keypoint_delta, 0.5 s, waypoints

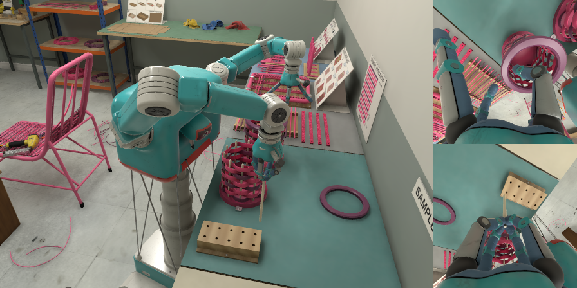R 149 593 751, 0 100 0, -83 0 56, 1, tips 0 -7 122, 7 0 123, 0 8 122, -7 0 123. L 309 599 1272, 0 100 -1, -21 -1 -98, 39, tips 0 26 123, 95 0 110, 0 -26 123, -95 0 109. Base. Camera 880, 1 54 84, 100 -2 0

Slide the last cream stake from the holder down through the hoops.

R536406670497499503505499498t500520485i471500476m500472477r529500477 L500500500499500496501500505t500501500i502500498m500500500r498500498
